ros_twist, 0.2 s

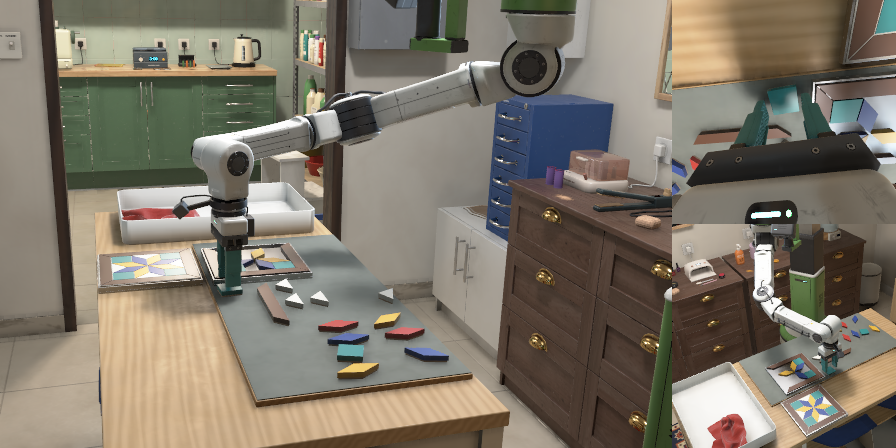R 649 502 48, 0 0 -100, 91 -42 0, 47. Base. Camera -450 1380 565, 66 -70 -28, -72 -69 2

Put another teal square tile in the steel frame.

twist: {linear: {x: 0.000, y: 0.001, z: -0.051}, angular: {x: -0.02, y: -0.01, z: 0.00}}
gripper: {position: 0.047}
cmd_vel: {linear: {x: 0.000, y: 0.000}, angular: {z: 0.00}}
